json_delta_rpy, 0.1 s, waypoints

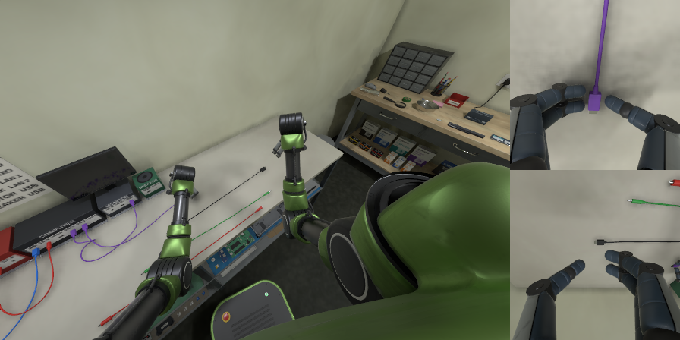R 584 -380 1046, 27 12 -96, -39 92 0, 29, tips 0 -23 145, 12 22 146, -12 23 147. L 675 83 851, 6 -2 -100, 88 47 4, 24, tips 0 21 130, 12 -20 131, -12 -20 131. Base. Head -24 50. Camera 105 -33 1601, 58 -26 -77, -41 -91 0

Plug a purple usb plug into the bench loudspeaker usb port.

{"right": {"position": {"x": 0.2, "y": -0.1, "z": -0.2}, "rotation": {"roll": 0.3, "pitch": -0.1, "yaw": 0.0}, "thumb": {"thumb_x": 0.0, "thumb_y": -0.7, "thumb_z": 0.6}, "index": {"index_x": 0.0, "index_y": 0.3, "index_z": 0.5}, "middle": {"middle_x": 0.0, "middle_y": -0.7, "middle_z": 0.1}}, "left": {"position": {"x": 0.5, "y": -0.4, "z": -2.9}, "rotation": {"roll": -0.3, "pitch": -0.1, "yaw": 0.7}, "grip": 0.20, "thumb": {"thumb_x": 0.0, "thumb_y": 0.5, "thumb_z": -0.1}, "index": {"index_x": 0.0, "index_y": -0.1, "index_z": 0.0}, "middle": {"middle_x": 0.0, "middle_y": 0.4, "middle_z": -0.1}}, "base": {"forward": -0.1, "left": 0.3, "turn_left": 0.0}}
